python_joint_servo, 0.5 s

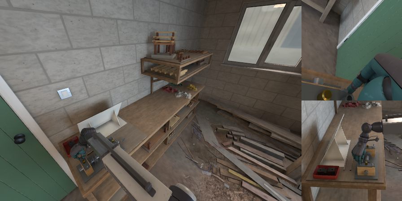R joints -12 85 147 32 -68 -70, 683 233 925, 3 -4 -100, 27 96 -3, 0, tips 15 32 123, 16 60 122, 7 33 76, -8 29 69, -17 31 61. Torso joints 683. Base. Camera 24 116 1684, 66 -53 -53, -62 -78 0
arm.servo_j([-0.210, 1.486, 0.147, 0.558, -1.195, -1.229])
arm.gripper.move(0.000)
arm.move_thumb(0.015, 0.032, 0.123)
arm.move_index(0.016, 0.060, 0.122)
arm.move_middle(0.007, 0.033, 0.076)
arm.move_ring(-0.008, 0.029, 0.069)
arm.move_little(-0.017, 0.031, 0.061)
torso.move(0.683)
base.move(0.000, 0.000, 0.000)

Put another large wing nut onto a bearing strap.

arm.servo_j([-0.212, 1.482, 0.147, 0.552, -1.184, -1.232])
arm.gripper.move(0.008)
arm.move_thumb(0.015, 0.025, 0.123)
arm.move_index(0.015, 0.066, 0.123)
arm.move_middle(0.007, 0.034, 0.077)
arm.move_ring(-0.009, 0.029, 0.070)
arm.move_little(-0.018, 0.031, 0.062)
